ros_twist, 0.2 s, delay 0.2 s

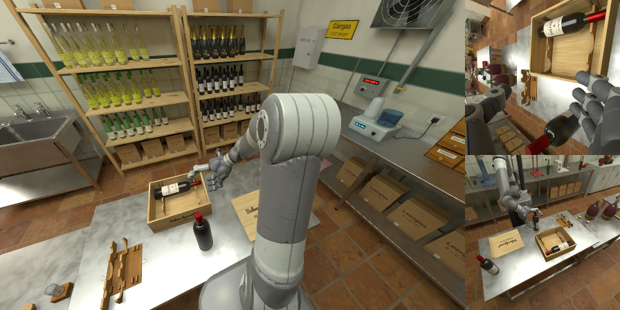R 531 54 318, 28 69 -67, -3 -69 -72, 102, tips 0 -64 176, 30 61 178, 0 61 178, -30 62 179. Base. Camera 17 122 891, 70 -31 -64, -41 -91 0

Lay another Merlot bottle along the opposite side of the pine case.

twist: {linear: {x: -0.115, y: -0.042, z: -0.098}, angular: {x: 0.35, y: -0.62, z: 0.90}}
gripper: {position: 0.102}
thumb: {thumb_x: 0.000, thumb_y: 0.000, thumb_z: 0.000}
index: {index_x: 0.000, index_y: 0.000, index_z: 0.000}
middle: {middle_x: 0.000, middle_y: 0.000, middle_z: 0.000}
ring: {ring_x: 0.000, ring_y: 0.000, ring_z: 0.000}
cmd_vel: {linear: {x: 0.000, y: 0.000}, angular: {z: 0.00}}
